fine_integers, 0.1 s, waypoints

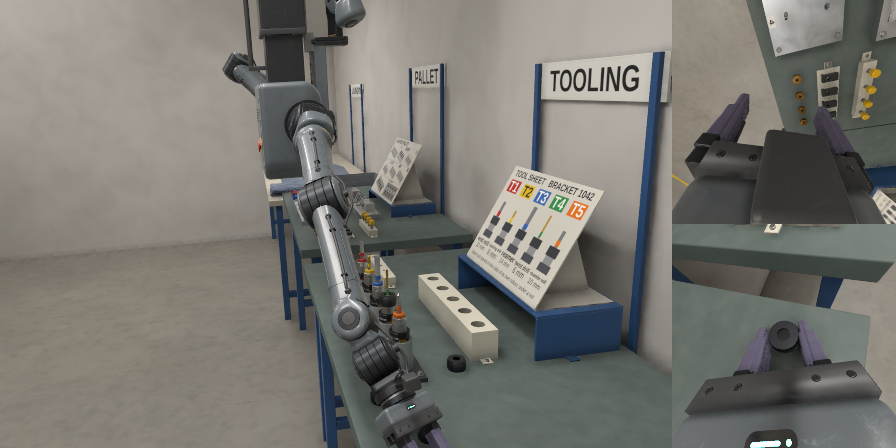R 112 -973 840, 30 -71 -64, -92 -39 0, 41. L 100 581 1108, 0 0 -100, 91 -41 0, 94. Base. Camera -149 -1667 1446, 16 96 -25, 98 -18 -5
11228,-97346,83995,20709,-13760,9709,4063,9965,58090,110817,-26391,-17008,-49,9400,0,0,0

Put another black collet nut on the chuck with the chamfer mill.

11287,-96587,86395,20683,-13819,9669,87,9963,58096,110895,-26391,-17008,-49,9400,-39,0,0
